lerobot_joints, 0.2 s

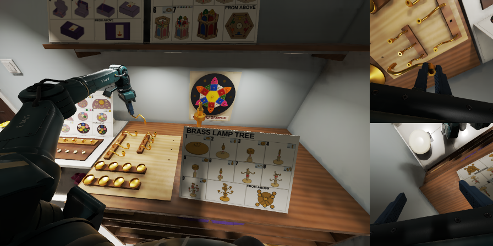R joints 157 70 -125 101 -64 115 -151, 349 -400 416, -1 0 -100, 0 100 0, 110. L joints 100 58 -100 47 -84 91 145, 522 559 215, 2 -1 -100, 40 92 0, 15. Torso joints 411. Base. Head 25 35. Camera 109 37 556, 74 35 -57, 42 -91 0
{"right_j1.pos": 156.8, "right_j2.pos": 70.3, "right_j3.pos": -125.2, "right_j4.pos": 100.5, "right_j5.pos": -64.1, "right_j6.pos": 115.3, "right_j7.pos": -150.7, "right_grip.pos": 100, "left_j1.pos": 99.5, "left_j2.pos": 58.1, "left_j3.pos": -100.4, "left_j4.pos": 47.2, "left_j5.pos": -84.3, "left_j6.pos": 90.9, "left_j7.pos": 145.0, "left_grip.pos": 13, "t1.pos": 411.3, "forward.pos": 0.0, "left.pos": 0.0, "turn_left.pos": 0.0, "pan.pos": 25.0, "tilt.pos": 35.1}

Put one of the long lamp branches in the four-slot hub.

{"right_j1.pos": 156.7, "right_j2.pos": 70.5, "right_j3.pos": -125.2, "right_j4.pos": 100.4, "right_j5.pos": -64.3, "right_j6.pos": 115.3, "right_j7.pos": -151.0, "right_grip.pos": 100, "left_j1.pos": 99.6, "left_j2.pos": 58.2, "left_j3.pos": -100.4, "left_j4.pos": 47.5, "left_j5.pos": -84.3, "left_j6.pos": 91.0, "left_j7.pos": 145.2, "left_grip.pos": 0, "t1.pos": 411.3, "forward.pos": 0.4, "left.pos": -0.9, "turn_left.pos": -1.0, "pan.pos": 24.9, "tilt.pos": 35.0}
